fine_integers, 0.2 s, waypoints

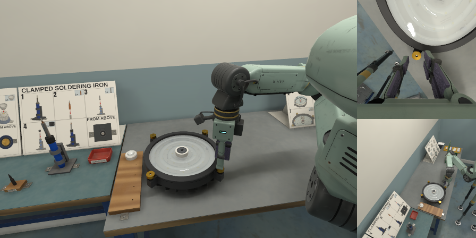R 455 148 125, 0 0 -100, 88 -48 0, 36. Base. Camera 51 324 493, 88 -11 -47, -14 -99 -4
45456,14838,12532,-26956,-16073,-50,3574,0,0,0

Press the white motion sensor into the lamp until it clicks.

45481,14836,12517,-26940,-16053,20,3575,4,0,1
